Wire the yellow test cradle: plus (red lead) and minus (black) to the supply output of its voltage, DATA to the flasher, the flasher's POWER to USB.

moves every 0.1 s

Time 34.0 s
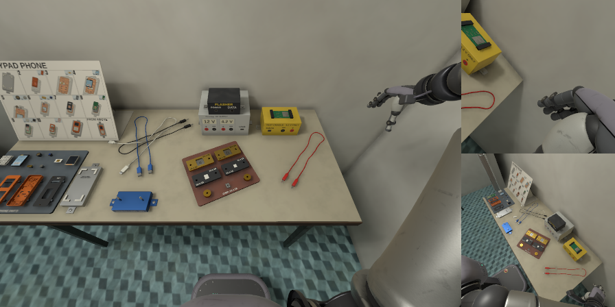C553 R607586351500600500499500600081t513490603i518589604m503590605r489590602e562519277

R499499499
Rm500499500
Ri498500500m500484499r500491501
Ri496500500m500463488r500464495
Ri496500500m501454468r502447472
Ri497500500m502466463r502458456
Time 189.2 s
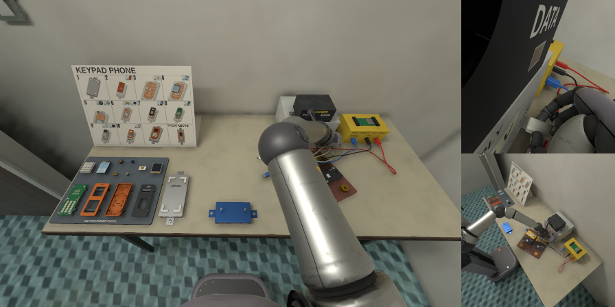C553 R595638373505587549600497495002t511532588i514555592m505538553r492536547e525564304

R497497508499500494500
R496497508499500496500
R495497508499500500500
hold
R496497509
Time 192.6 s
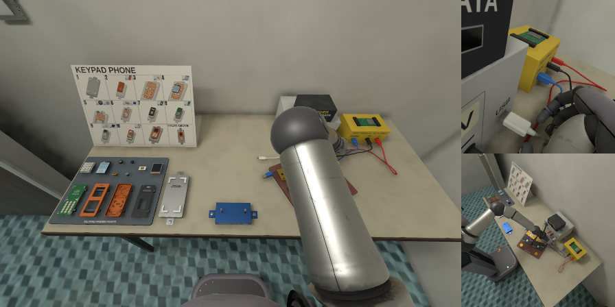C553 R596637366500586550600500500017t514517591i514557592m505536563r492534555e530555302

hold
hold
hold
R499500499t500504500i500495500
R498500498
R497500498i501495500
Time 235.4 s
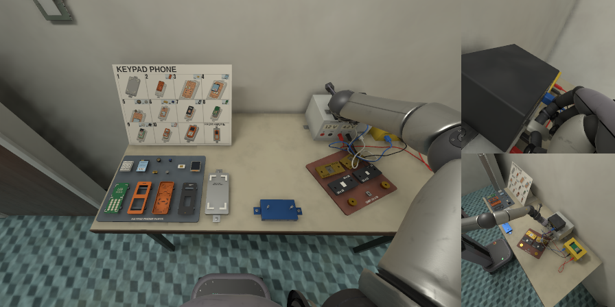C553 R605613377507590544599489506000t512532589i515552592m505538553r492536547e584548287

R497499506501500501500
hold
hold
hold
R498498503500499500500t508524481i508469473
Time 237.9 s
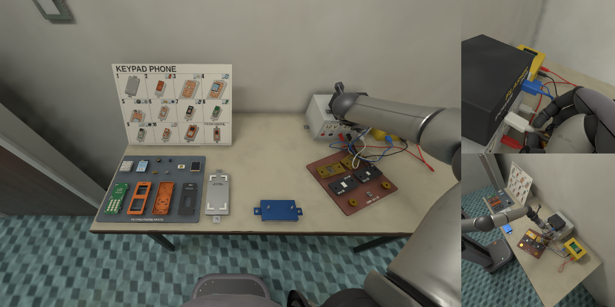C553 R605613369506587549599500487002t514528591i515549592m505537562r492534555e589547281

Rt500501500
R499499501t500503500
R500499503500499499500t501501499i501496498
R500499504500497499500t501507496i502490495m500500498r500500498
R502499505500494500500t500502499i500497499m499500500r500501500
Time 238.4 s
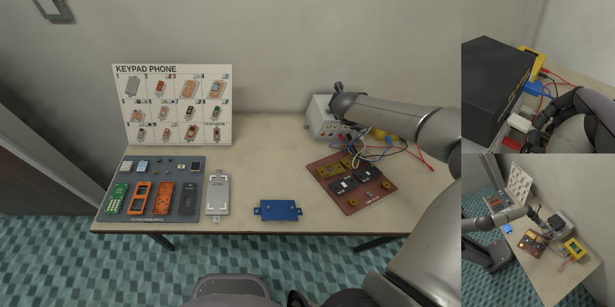C553 R605613370506587549599499489000t515531589i516543590m505537561r492534554e588547282

R502499505501494500500t500501501i499504501m500500501r500500501
R501499507t500500502i499505502r500500501
R498500509i499505502m500500501
R497500511500499500500
R495499513i499503502
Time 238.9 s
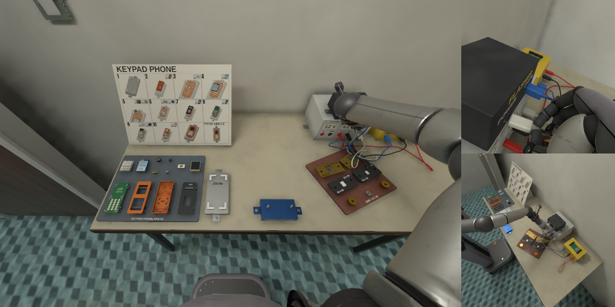C552 R606613372504587550600500493000t512533589i515549591m505537563r492534555e588548283

R495499514t503498502
R494499514t504496502i500500501
Rt505496503i500497500
Rt504500501i501496498m500500499
Rt505505498i502491495m500500497r500500498
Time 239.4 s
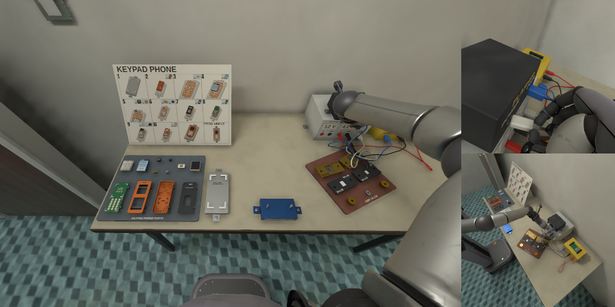C552 R605612374504587550600500492000t515533590i515553592m505537562r492534555e587548285

Rt502512493i503486492
Rt502515490i504482490m500500497r500500497
Rt503518487i505479487m500500497
R493500511r500500498
R493499512i504481489m500500497r500500498
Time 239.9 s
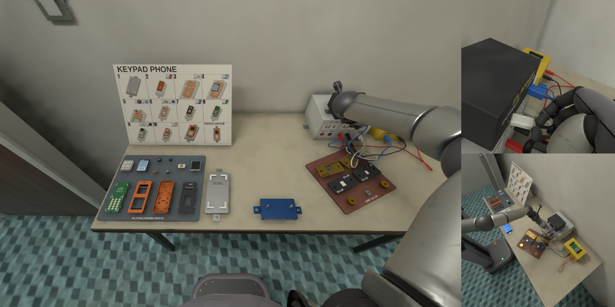C552 R605613374504587550600500492000t514535589i515550590m505537558r492534552e587548285

R493500513t503515490i503484491r500500498
R493500515t503514491i503484492m500500497r500500498
R493500516t503513491i503485492r500500498
R493500517t503512492i503486493m500500498r500501498
R493499517t503510493i503487494m500501498
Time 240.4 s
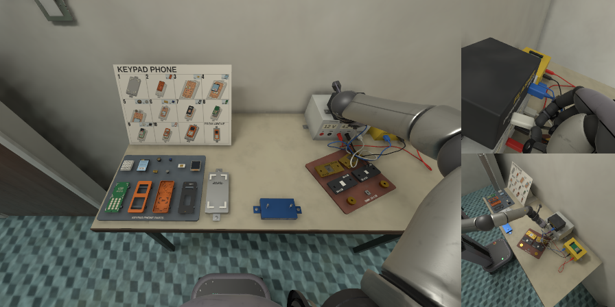C552 R604613375504587550600500492000t514536589i515550590m505537554r492535548e586548287

Rt502510493r500501499
Rr500501499
Ri502488495
hold
hold
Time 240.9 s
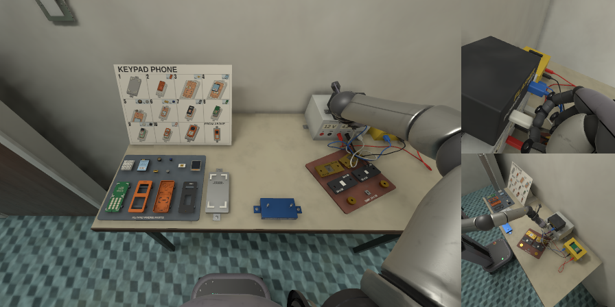C552 R604613375505587550600500491000t515534590i519544586m505538553r492536547e586548287

hold
Rt500496501i497505505m500499510r500498508
hold
Ri496505504
Ri497504504
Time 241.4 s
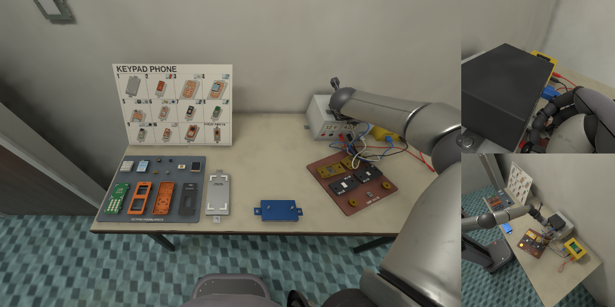C553 R603612377504586550600500494000t514532590i516546590m505537562r492534555e585548286

Ri497504504
Ri497504503
Ri497504503
Ri497504503
R501501499i497505503
R502500499
hold
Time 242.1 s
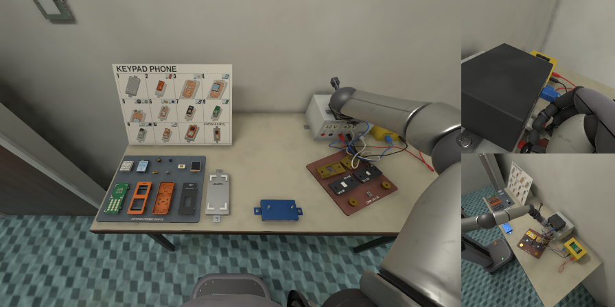C553 R604611377504586550600500494000t514531590i515547592m505537563r492534555e585548285

hold
hold
R499499500
hold
hold
hold
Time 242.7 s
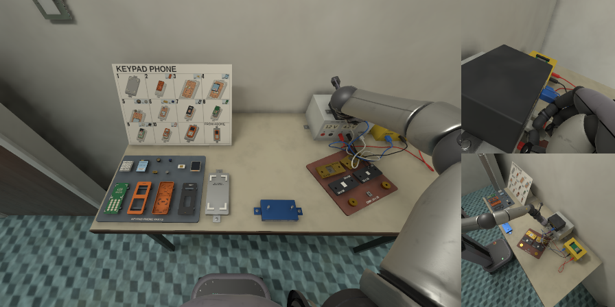C553 R604611377504587550600500494000t514531590i515549593m505537563r492534555e585548285

hold
R500499499t500495500i497508500
R500498499t500491500i496513499
R500497499t500492501i496513499
R500496499t500495500
R501497498501498500500t500498500i499499499
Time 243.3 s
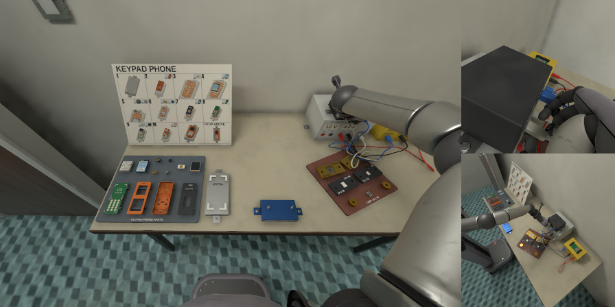C553 R604610376503587550600500494015t514523590i513563592m505537563r492534555e585548285

R503499497502496500500i501495500
R505501496503494500500i501494499
R505502496503494500500
R503501497i500498500
hold
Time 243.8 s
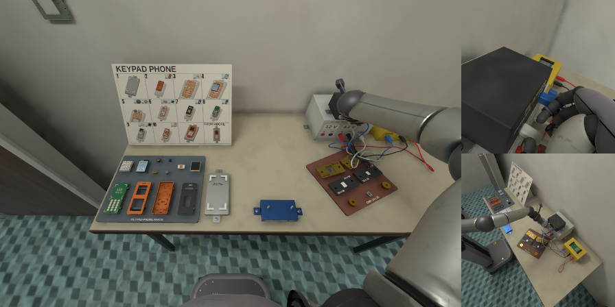C553 R606611376500585553600500500012t514522590i514557591m505537563r492534555e588547282

hold
hold
R500502499
R500504499
R499506499
R499505499
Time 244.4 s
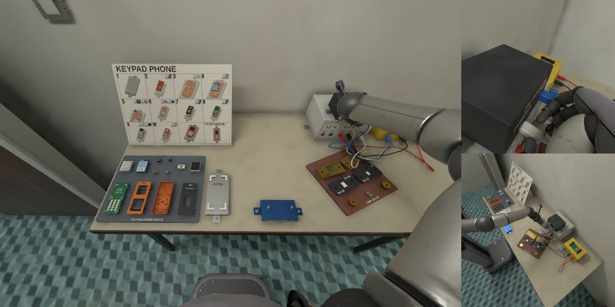C553 R606612375500585553600500501012t514522590i514557592m505537563r492534555e588548282

hold
hold
hold
Rt500504500i501495500
hold
Ri500495500
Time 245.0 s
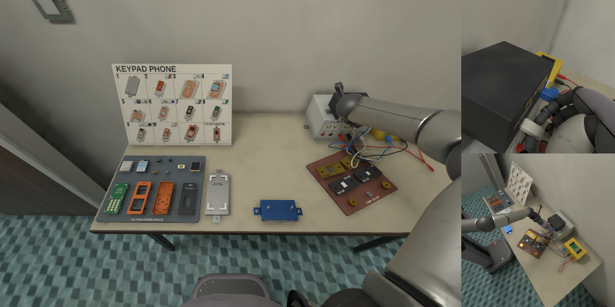C553 R606613375500585553600500501008t514525590i515553592m505537563r492534555e588548282

Rt500502500i500495500
Rt500502500i500495500
Rt500497500i501495500
Rt501502499i501496498
Rt501511495i502489493m500500497r500500498
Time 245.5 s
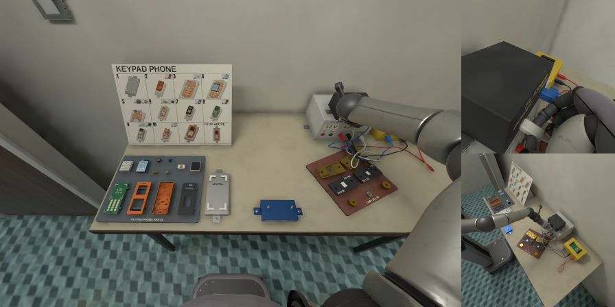C553 R606613375500585553600500501005t515525591i516548592m505537563r492534555e588548282

Rt502518491i503484489
Rt502519489i504483488m500500497r500500497
Rm500500497
Rt502519490r500500498
Rm500500497r500500498
Ri504483488r500500498
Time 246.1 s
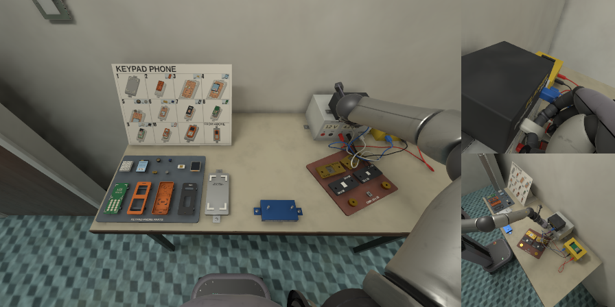C553 R606613375500585553600500501002t515528590i516547591m505537557r492534551e588548282

hold
Rm500500498r500500498
hold
R499499499
Rm500501498r500501499
R499499498
R500499497
Rr500501499
hold
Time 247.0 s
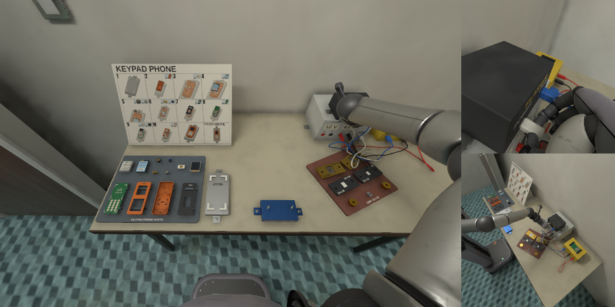C553 R606613375500585553600500501002t515528590i516547591m505538553r492535547e589548281

hold
R499498500t504525482i506477481
R498498501t504527480i506476479r499501500
R498498503
R497497504i506476479
R498497505
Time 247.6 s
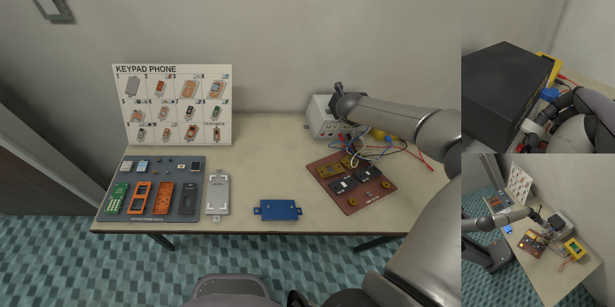C553 R606613376500585553600500500001t514528590i516547591m505538553r491536547e588548283

R497497505
hold
Ri507475478
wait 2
R498498503
R498498502t505521486i505479484
R499498501t502508496i502492496
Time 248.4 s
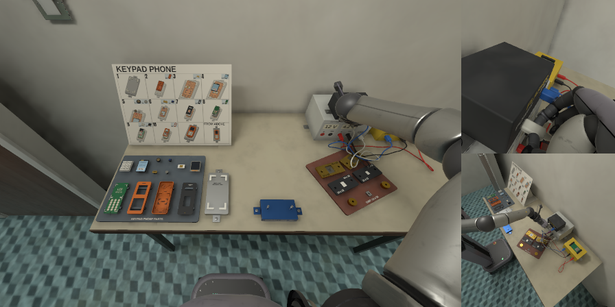C553 R606613376500585553600500500001t513529590i515547592m505538553r491536547e588548283

R499499501t500499500i500501500
R498499501t500498500i500502500
Rt500497500i499502499
Rt500496499i499503499
R499499499t500492500i498509499m500499504r500499503
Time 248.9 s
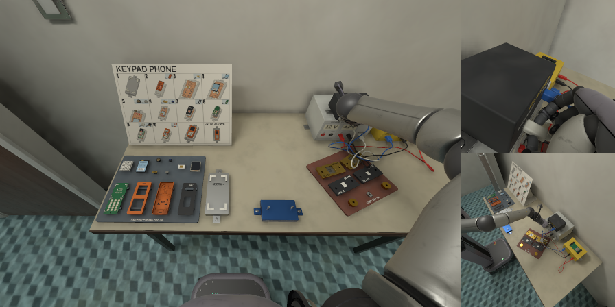C553 R606613376500585553600500501007t513525590i515551592m505538553r491536547e588548282

R499495498t501496500m500500505r500499504
R499489496i499505500m500500505r500499504
R499480490i500501500m500500505r501499504
R499471483i500499500m500499504r501499504
R499464473m500499503e518485469
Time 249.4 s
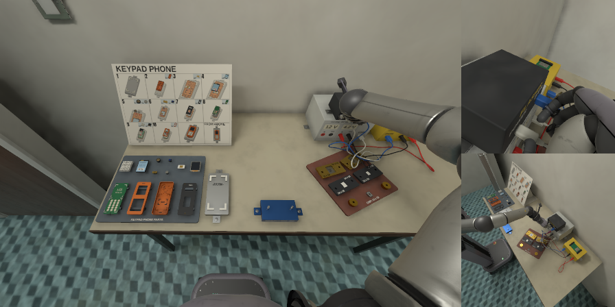C553 R606608374500585553600500501014t514521590i514558591m505537560r492534553e590545279

R499462465t499495500i499505500r500499502
R499463459t499492500i499508500m500500501
R499467457
R498473462
R498479470
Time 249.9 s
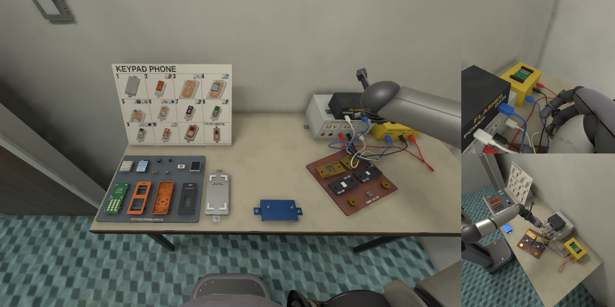C553 R606594358500585553600500501025t513513590i513566591m505537562r492534555e599541263

R498488481
hold
R499498497500500500500
Rt501500500
hold
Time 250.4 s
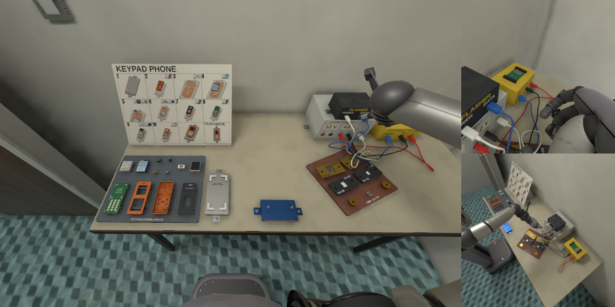C553 R606591353500585553600500501026t513513590i513566591m505537562r492534555e601541258

hold
hold
hold
hold
hold
